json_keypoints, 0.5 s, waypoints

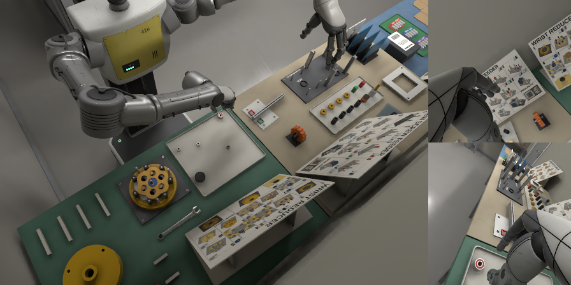R 436 163 88, 0 -1 -100, 22 98 0, 20, tips 14 25 134, 16 76 136, 7 47 80, -11 43 71. L 591 382 405, 0 0 -100, -100 0 0, 104, tips 9 10 133, 25 -112 135, 7 -113 135, -11 -113 131. Base. Camera 915 -279 1025, -35 31 -88, 60 80 4
{"right": {"points": [435.9, 163.7, 208.5, 431.5, 143.4, 88.6, 440.3, 182.7, 88.4], "thumb": [14.4, 25.2, 133.9], "index": [16.2, 76.1, 135.7], "middle": [6.8, 47.2, 80.4], "ring": [-10.6, 43.3, 71.4]}, "left": {"points": [591.6, 381.5, 524.6, 529.5, 381.5, 404.7, 653.2, 381.6, 404.5], "thumb": [8.8, 9.9, 133.1], "index": [24.9, -112.5, 134.8], "middle": [6.5, -112.6, 135.3], "ring": [-11.3, -113.2, 131.3]}, "base": [0.0, 0.0, 0.000]}

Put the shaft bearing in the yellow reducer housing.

{"right": {"points": [430.6, 172.2, 140.4, 426.2, 152.7, 20.4, 435.3, 191.9, 20.4], "thumb": [14.2, 25.0, 133.9], "index": [16.5, 75.6, 135.1], "middle": [6.7, 47.5, 80.1], "ring": [-10.6, 43.3, 71.5]}, "left": {"points": [591.1, 382.2, 524.6, 529.0, 382.3, 404.7, 652.7, 382.3, 404.5]}}
